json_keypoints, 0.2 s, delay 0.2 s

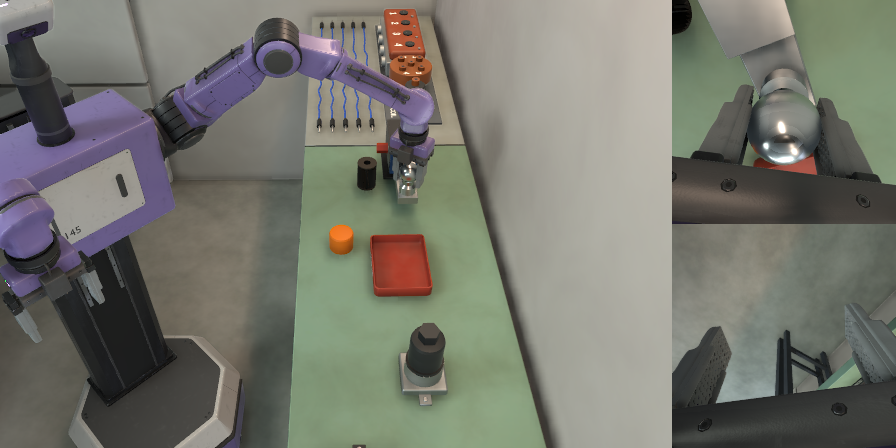R 385 -176 306, 0 0 -100, 0 100 0, 94. L 405 647 109, -3 3 -100, 96 27 -2, 49. Base. Camera 1095 -284 1044, -52 51 -69, 71 71 -1
{"right": {"points": [385.1, -176.1, 426.4, 385.4, -232.8, 306.3, 385.2, -118.8, 306.6]}, "left": {"points": [408.2, 643.0, 229.1, 438.2, 656.0, 108.6, 371.6, 637.5, 109.8]}, "base": [0.0, 0.0, 0.000]}

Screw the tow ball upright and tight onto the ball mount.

{"right": {"points": [385.4, -176.1, 426.3, 385.6, -232.8, 306.2, 385.5, -118.8, 306.4]}, "left": {"points": [408.2, 643.4, 228.7, 429.1, 624.1, 107.5, 380.9, 669.3, 110.1]}}
